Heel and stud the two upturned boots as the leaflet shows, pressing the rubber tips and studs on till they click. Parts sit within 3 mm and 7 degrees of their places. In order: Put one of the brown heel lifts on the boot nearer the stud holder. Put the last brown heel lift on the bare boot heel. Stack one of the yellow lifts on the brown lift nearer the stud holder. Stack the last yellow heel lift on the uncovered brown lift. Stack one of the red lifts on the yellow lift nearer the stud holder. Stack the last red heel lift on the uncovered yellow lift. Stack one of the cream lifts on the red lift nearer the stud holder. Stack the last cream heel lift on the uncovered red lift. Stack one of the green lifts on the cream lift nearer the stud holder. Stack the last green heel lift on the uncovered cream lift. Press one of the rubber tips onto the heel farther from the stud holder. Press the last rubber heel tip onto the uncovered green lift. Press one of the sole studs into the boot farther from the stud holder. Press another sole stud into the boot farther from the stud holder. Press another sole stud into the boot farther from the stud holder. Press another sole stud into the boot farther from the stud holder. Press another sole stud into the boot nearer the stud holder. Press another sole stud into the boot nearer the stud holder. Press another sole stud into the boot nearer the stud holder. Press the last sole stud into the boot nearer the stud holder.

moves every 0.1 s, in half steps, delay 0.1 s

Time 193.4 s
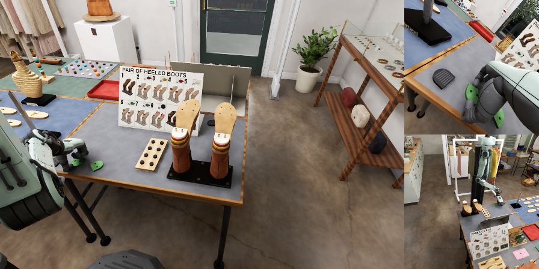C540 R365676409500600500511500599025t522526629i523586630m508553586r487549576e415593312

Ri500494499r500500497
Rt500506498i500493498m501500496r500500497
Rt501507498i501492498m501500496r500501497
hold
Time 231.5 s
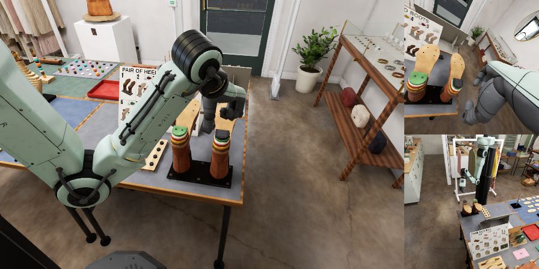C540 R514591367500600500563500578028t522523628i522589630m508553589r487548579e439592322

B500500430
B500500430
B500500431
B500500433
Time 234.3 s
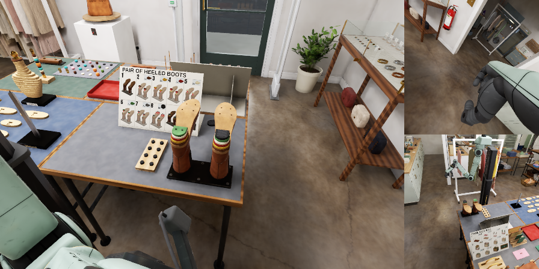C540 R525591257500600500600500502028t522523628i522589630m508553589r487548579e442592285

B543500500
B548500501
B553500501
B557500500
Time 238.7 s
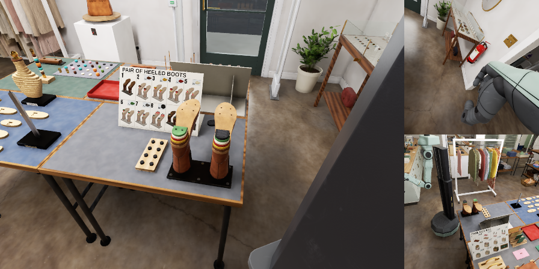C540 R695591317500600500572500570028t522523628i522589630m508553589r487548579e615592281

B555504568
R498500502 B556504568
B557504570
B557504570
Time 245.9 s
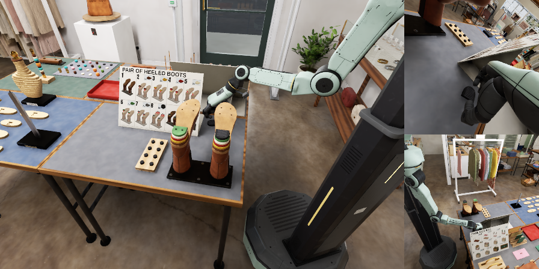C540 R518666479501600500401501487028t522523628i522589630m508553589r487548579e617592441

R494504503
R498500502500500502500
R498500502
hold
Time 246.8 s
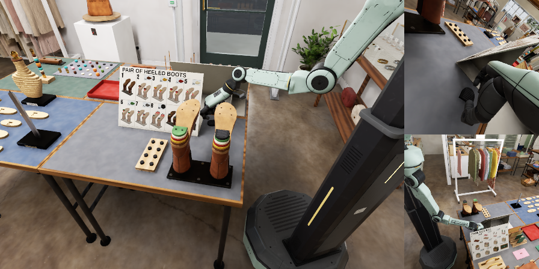C540 R515669480500600500401500485028t522523628i522589630m508553589r487548579e613591443

R494530499
R500520500
R504508499
R502502500
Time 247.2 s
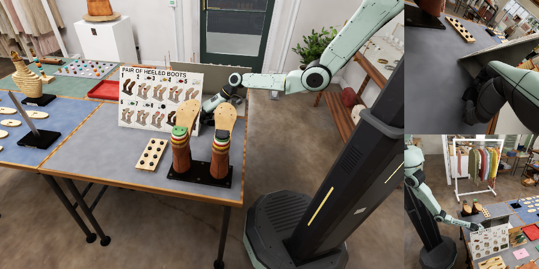C540 R513676480500600500401500485028t522523628i522589630m508553589r487548579e610590445

hold
hold
Rt500502500i500499500
Rt501505500i501496500
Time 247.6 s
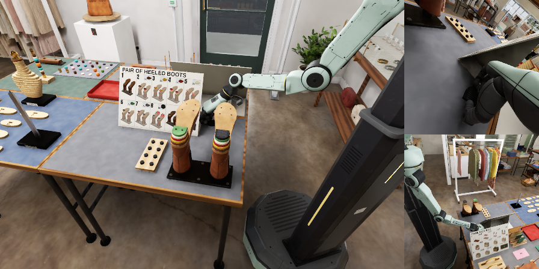C540 R513676480500600500401500485028t522523628i522589630m508553589r487548579e610590445

hold
Rt500504500i500496500
Rt500501500i500499500
Ri500498500
Rt501504499i501495499m500500496r500500497
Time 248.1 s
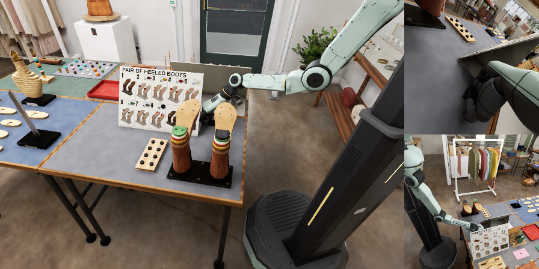C540 R513676480500600500401500485023t522527629i522585630m508553589r487548579e610590445

Rt500506498i501493498r500500496
Rm500500496
Rt500508498i501492498m500500496r500500497
Rm500500496r500500497
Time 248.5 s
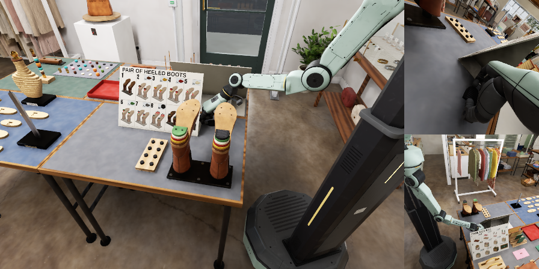C540 R513676480500600500401500485022t522527629i523585630m508553585r487548576e610590445

Rm500500496r500500497
Rm500500496r500501497
Rr500501497
R500500500m500500497r500501497
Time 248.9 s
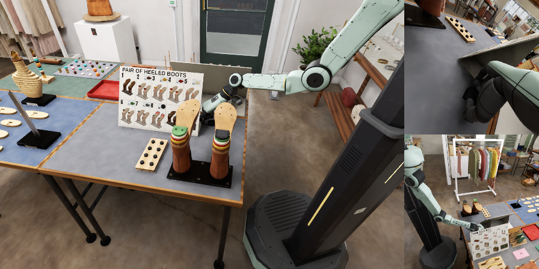C540 R513676480500600500401500485022t522527629i523585630m508553579r487549572e610590445

R500498500
R500494500m500501498r500501498
R500490500
R500484500
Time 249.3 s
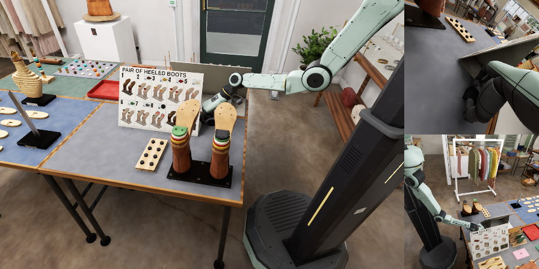C540 R513675480500600500401500485022t522527629i523584631m508553577r487550569e610590445

R504478499r499502499
R522472497498504500500
R543468492500508500500
R572474482500512500500
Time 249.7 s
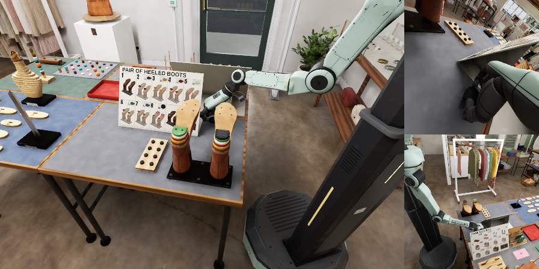C540 R516670479500600500401500487023t522527629i523584631m508554576r486552567e613591443

R591478474500514500500
R584462467500510500500
R560438466
R520418471500494498500
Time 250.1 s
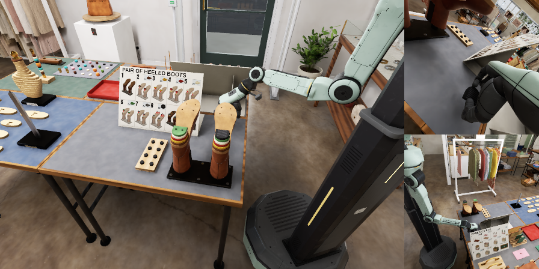C540 R534662473499600500400499495023t522527629i523584631m508554576r486552567e631595431

R485406476498488498500
R463402481498484498500
R455404482500482498500
R451406482500480498500
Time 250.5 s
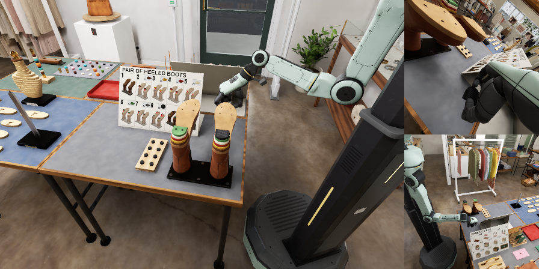C540 R530642468499600500401499486023t522527629i523584631m508554576r486552567e633595430

R447406481498480498500
R445408477498478498500
R442410471498476500500
R441416463498474500500
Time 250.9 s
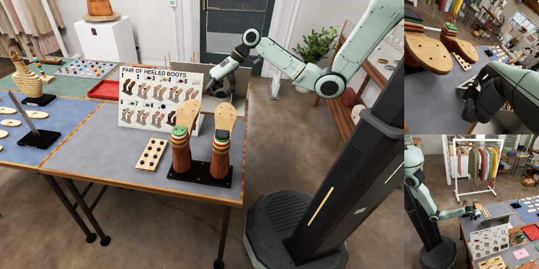C540 R519621463500600501404500471023t522527629i523584631m508554576r486552567e620593437

R443422453500470500500
R449440434500468500500
R453460417498466500500
R455480407498464498500
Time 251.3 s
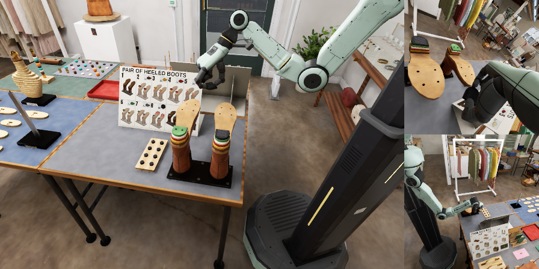C540 R507607451500600501413500450023t522527629i523584631m508554576r486552567e604588441

R455494405498466498500
R451500406496468499500
R446500408494468499500
R442500411494468497500
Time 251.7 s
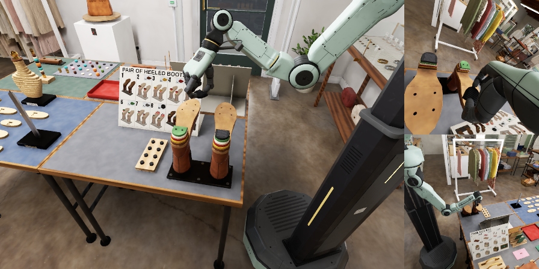C540 R497605430502600499429501429023t522527629i523584631m508554576r486552567e592584438

R440500415494468497500
R447502420496466497500
R458504429496464497500
R471506435496464499500
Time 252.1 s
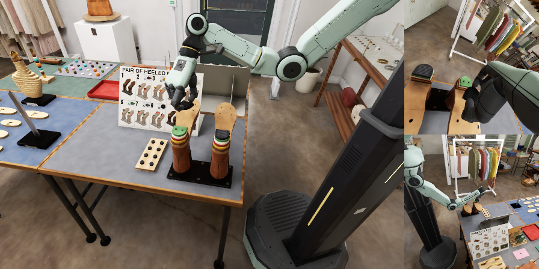C540 R485606411506600497450501413023t522527629i523584631m508554576r486552567e576574434

R480510444498464500500
R490518453498466500500
R495526462498470500500
R499532474498478500500
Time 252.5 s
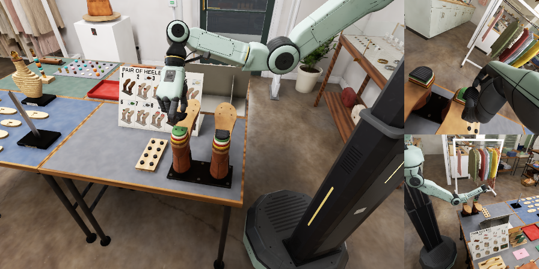C540 R482609400509600498475500403023t522527629i523584631m508554576r486552567e565565430

R500532486500488500500
R499518496500496502500
R500506500
R502500502
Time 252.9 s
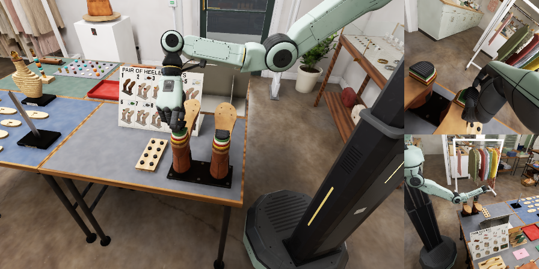C540 R481614397508600499484500401023t522527629i523584631m508554576r486552567e562562428

hold
hold
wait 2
R500502500
R502504500501500504500
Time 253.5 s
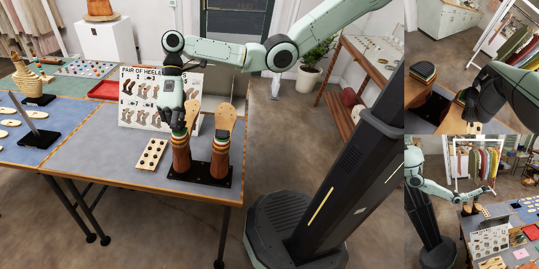C540 R481614397508600499483500401023t522527629i523584631m508554576r486552567e562563428

R504506499501500506500
R504506499499498506500
R502506500
R502506500501500504500
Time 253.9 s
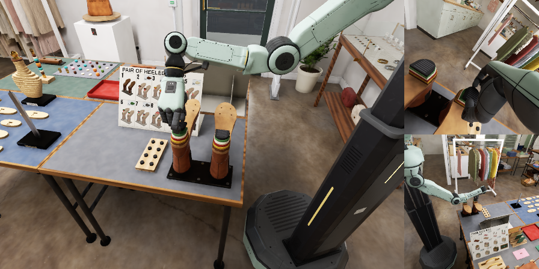C540 R482615397505600498484499401023t522527629i523584631m508554576r486552567e564565428

R502508498501500504500
R499508496
R497508496
R498508498
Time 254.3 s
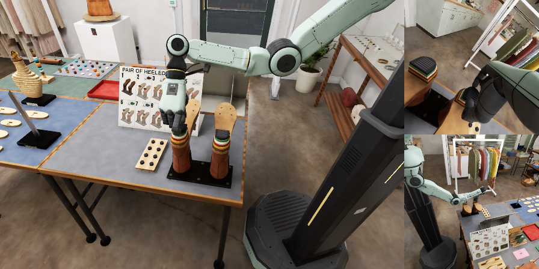C540 R482617396503600498484499401023t522527629i523584631m508554576r486552567e566566428

R500508500
R500508500
R500510500
R500512498
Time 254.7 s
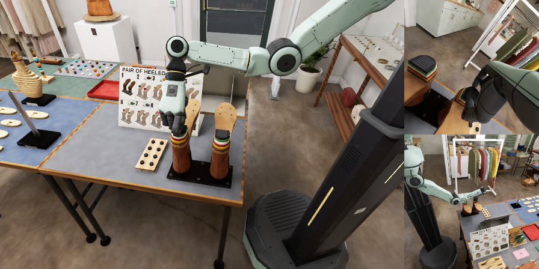C540 R482618396502600498484499401023t522527629i523584631m508554576r486552567e565566428

R500514500500500500500
hold
hold
R500512498t500505499i500495498
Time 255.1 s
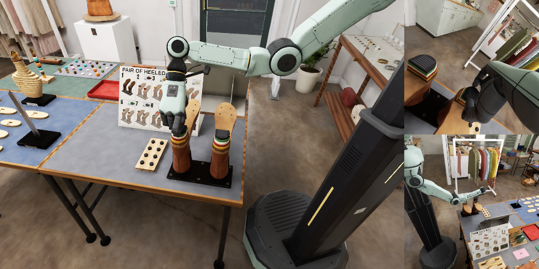C540 R482618396502600498484499401023t522527628i523585630m508554576r486552567e566566428

R500510498t500501500i500499500
R500506498t500499500i500501500
R500498498
R500488498t500498500i500502500
R500474498t500500501i500498500m500499513r501496512
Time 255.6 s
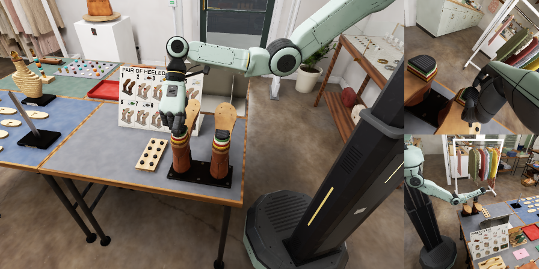C540 R481618396502600499484499401024t522526628i523585630m508554576r486552567e566566428

R501462496500506500500i500495500
R505460489500512500500
R510476481500520500500t500500499i501495500r500500503
R517492478502528502500i501495500m500500501
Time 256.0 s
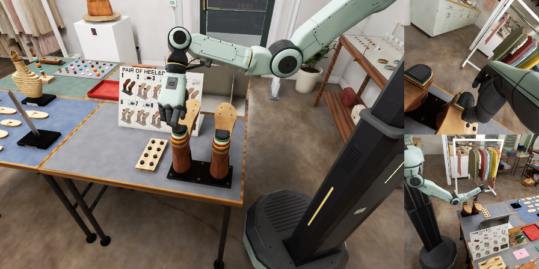C540 R482610394502600498478499403021t522526629i523581630m508553589r487548579e567567427

R534486481502530502500t500502499i500499500
R551472487502526502500t500505499i500498499m500500498r500500498
R559466490500524502500t500502500i500499500m500500501r500500501
R563468492500528500500t500504501m500500501r500500501
